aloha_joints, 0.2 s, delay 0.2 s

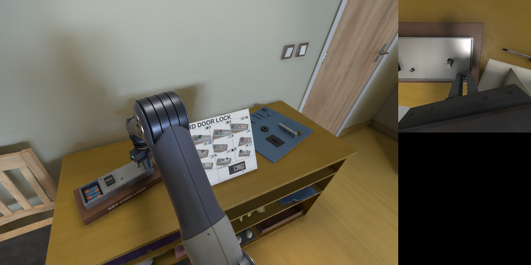R joints 1 50 70 0 60 -23, 593 -9 90, -1 0 -100, 37 -93 0, 12. Torso joints 478. Base. Camera 12 106 734, 64 -43 -64, -55 -83 0
[0.018, 0.874, 1.228, 0.001, 1.047, -0.403, 0.11, 0.478, 0.000, 0.000, 0.000]

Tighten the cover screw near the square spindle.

[0.018, 0.875, 1.229, 0.005, 1.045, 0.157, 0.06, 0.478, 0.000, 0.000, 0.000]
